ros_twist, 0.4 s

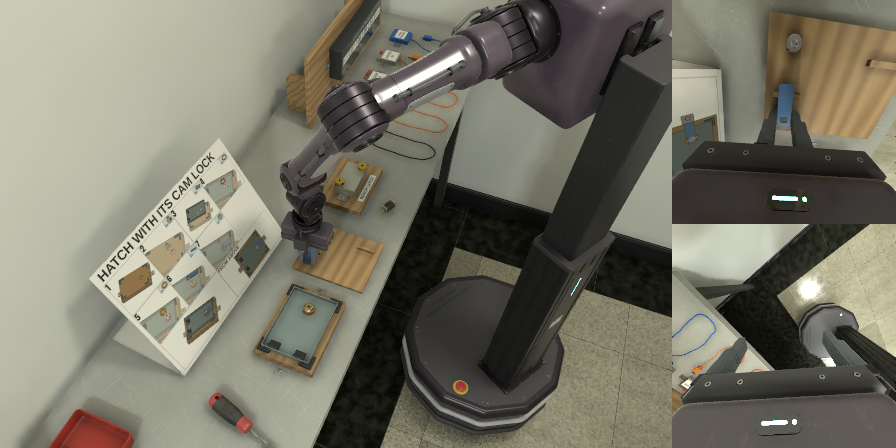R 375 -398 1038, 0 0 -100, -100 0 0, 110. L 236 526 888, 0 0 -100, -84 -54 0, 19. Base. Camera -464 971 2025, 51 -38 -78, -60 -80 1

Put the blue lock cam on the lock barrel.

right_twist: {linear: {x: 0.000, y: 0.000, z: 0.000}, angular: {x: 0.00, y: 0.00, z: 0.00}}
right_gripper: {position: 0.110}
left_twist: {linear: {x: -0.015, y: 0.009, z: 0.043}, angular: {x: 0.00, y: 0.00, z: 0.00}}
left_gripper: {position: 0.000}
cmd_vel: {linear: {x: 0.000, y: 0.000}, angular: {z: 0.000}}
